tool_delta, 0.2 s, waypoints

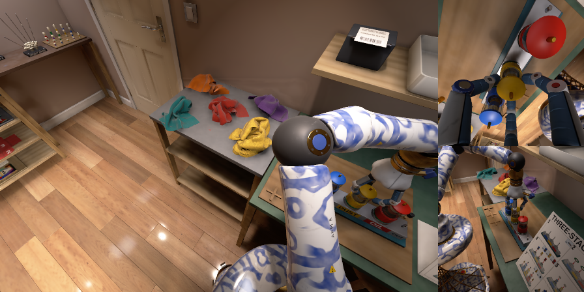R 463 545 256, 1 100 0, -54 0 -84, 43, tips 0 -29 146, 26 14 146, -25 15 146. Base. Camera 683, 0 78 63, 100 0 0

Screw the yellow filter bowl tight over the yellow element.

R499500498500500501485t500506498i492497498m507495498 B500500500
